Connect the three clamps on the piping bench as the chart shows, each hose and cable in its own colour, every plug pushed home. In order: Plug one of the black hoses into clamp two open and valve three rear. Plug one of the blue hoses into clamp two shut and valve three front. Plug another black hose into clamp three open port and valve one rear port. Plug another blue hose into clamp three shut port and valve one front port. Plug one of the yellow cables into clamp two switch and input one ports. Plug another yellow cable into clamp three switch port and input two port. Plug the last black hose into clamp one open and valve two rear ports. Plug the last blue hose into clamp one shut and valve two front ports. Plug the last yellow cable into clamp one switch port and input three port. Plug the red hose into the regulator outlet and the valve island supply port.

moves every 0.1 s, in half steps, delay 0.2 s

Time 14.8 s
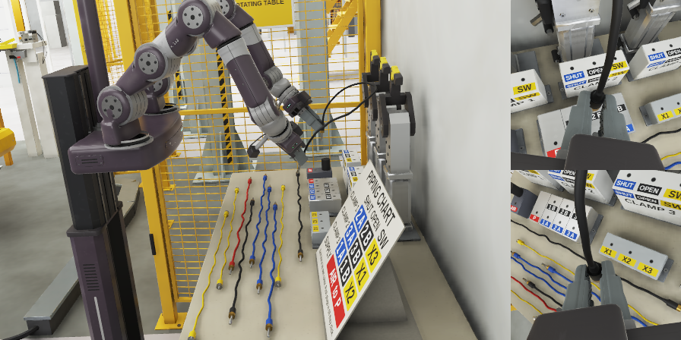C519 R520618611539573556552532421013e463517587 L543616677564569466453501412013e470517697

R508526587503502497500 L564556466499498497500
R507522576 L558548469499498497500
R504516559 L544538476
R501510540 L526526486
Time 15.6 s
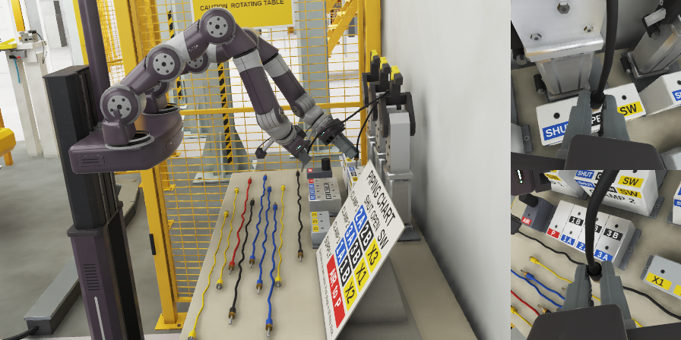C519 R524628640541572557552533421013e470524606 L566636665566567466454500411013e484543690

hold
hold
L504506495496500494500
L508512493493500490500
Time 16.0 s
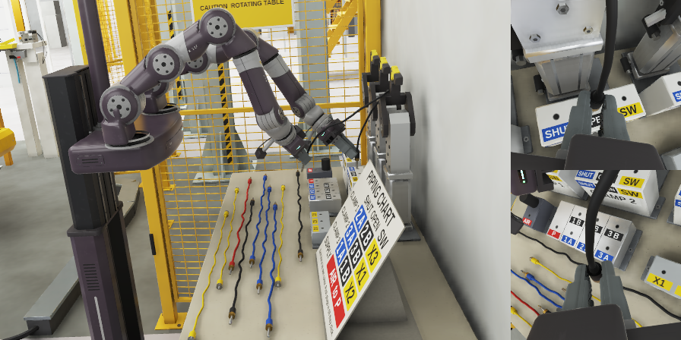C519 R524628641541571557552533421013e470524606 L567636665566567466454500411013e484543690

L504512495
L501506498
L498510499
L496514500
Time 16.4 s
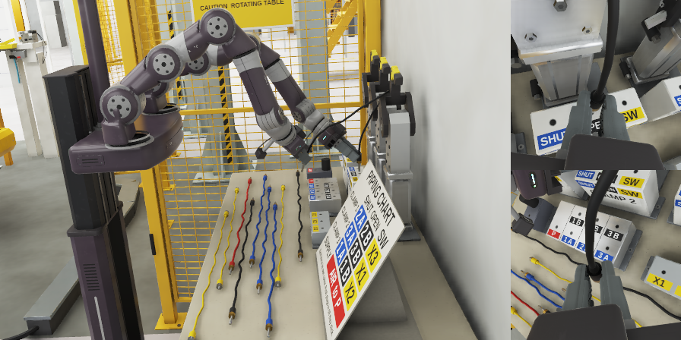C519 R524628641541571557552533421013e470524606 L568638664568563464454500411013e485547690

L496516500
L497520501
L497522501
L496524500
